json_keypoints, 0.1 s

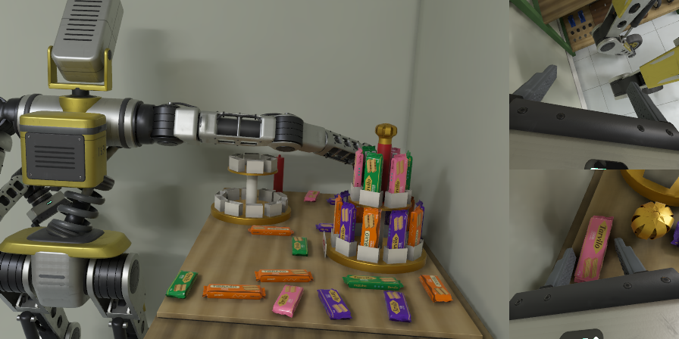R 102 -817 879, -61 -35 -71, -49 87 0, 62. L 211 112 748, -5 -62 -78, -82 47 -32, 110. Base. Camera -1302 -509 1292, 98 5 -20, 6 -100 4
{"right": {"points": [175.2, -775.5, 964.1, 121.9, -853.3, 879.2, 81.4, -781.7, 878.9]}, "left": {"points": [216.8, 187.1, 842.2, 157.6, 142.7, 727.5, 264.5, 81.9, 769.5]}, "base": [0.0, 0.0, 0.000]}

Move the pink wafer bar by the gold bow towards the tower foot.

{"right": {"points": [175.1, -775.5, 964.2, 121.1, -851.9, 879.3, 82.1, -783.0, 879.0]}}
